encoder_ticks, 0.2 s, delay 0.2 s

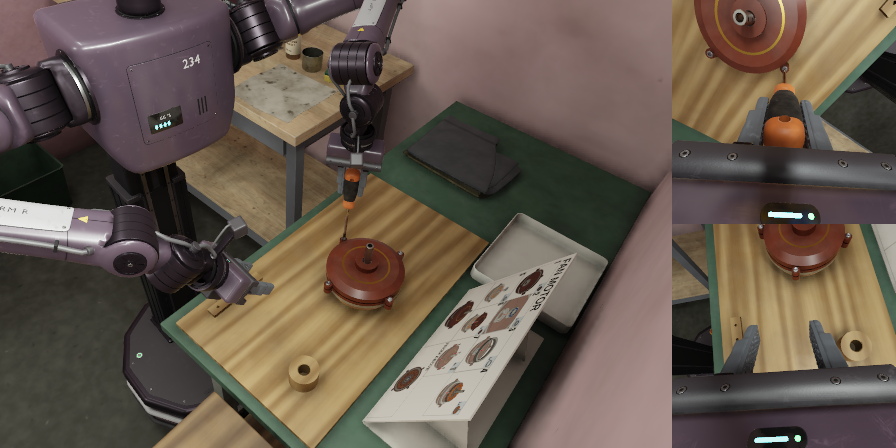R joints 112 55 -125 121 -30 20 71, 420 -55 210, 0 67 -74, 100 0 0, 52. L joints 130 57 -125 129 -77 16 -76, 377 234 232, 0 0 -100, -80 -60 -1, 32. Torso joints 813. Base. Camera 865 -371 924, -45 53 -72, 70 71 8
3323,2675,629,3423,1702,2276,2851,52,3530,2698,630,3521,1169,2227,1188,32,813,0,0,2048

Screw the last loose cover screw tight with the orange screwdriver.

3323,2675,628,3423,1702,2276,2851,52,3548,2695,622,3522,1170,2239,1187,0,813,0,0,2048
